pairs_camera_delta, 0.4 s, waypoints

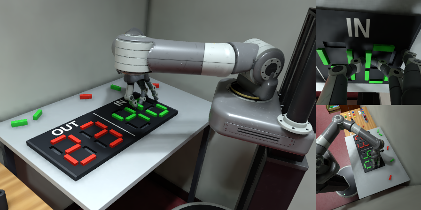R -90 -11 1245, 4 91 40, 58 -35 73, 11, tips 0 -19 176, 30 97 176, 0 16 178, -30 98 176. Camera 1439, 11 -87 -48

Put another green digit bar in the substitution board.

position x=+6 y=-15 z=-1 rotation rx=+2.4 ry=-0.3 rz=+2.1 grip=+15 thumb thumb_x=+0 thumb_y=-10 thumb_z=+0 index index_x=+0 index_y=+8 index_z=-4 middle middle_x=+0 middle_y=+10 middle_z=+0 ring ring_x=+0 ring_y=+8 ring_z=-4
